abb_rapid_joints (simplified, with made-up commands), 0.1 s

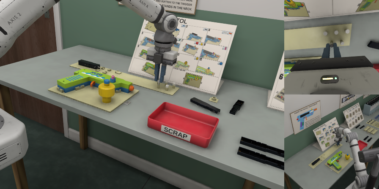R joints 24 44 75 0 61 -31, 649 -263 40, 0 0 -100, 13 -99 0, 12. Torso joints 384. Base. Camera -129 -692 397, 75 49 -44, 57 -82 8
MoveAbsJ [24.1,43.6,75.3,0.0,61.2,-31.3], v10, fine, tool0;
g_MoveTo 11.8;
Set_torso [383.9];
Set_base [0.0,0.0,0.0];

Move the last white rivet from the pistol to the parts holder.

MoveAbsJ [24.1,44.0,75.6,0.0,60.6,-31.3], v50, fine, tool0;
g_MoveTo 0.0;
Set_base [0.1,0.0,0.0];
